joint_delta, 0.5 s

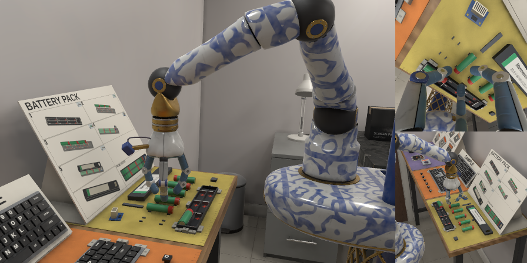R joints -70 45 -58 103 44 59 74, 464 218 56, -1 -1 -100, 19 -98 1, 40, tips 0 -28 147, 24 14 146, -24 14 146. Torso joints 521. Camera 256 968 378, 17 -96 -22, -98 -18 3

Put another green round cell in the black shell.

R501530481504545492601500t500500500i500500500m500500500
